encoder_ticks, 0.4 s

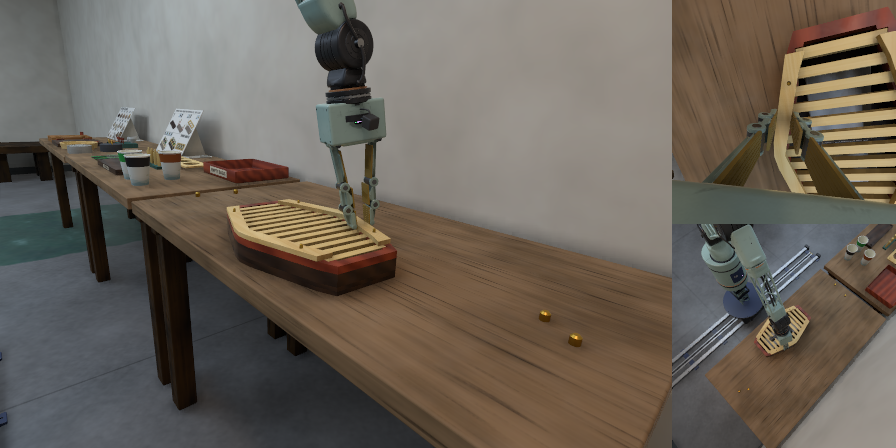R joints 11 48 101 -4 22 104, 858 -168 84, 15 -6 -99, -92 36 -16, 27. Torso joints 144. Camera 273 -741 307, 64 71 -29, 75 -66 4
2172,2589,3201,2002,2300,3229,27,144

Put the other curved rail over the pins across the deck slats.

2171,2589,3200,2002,2299,3230,38,144
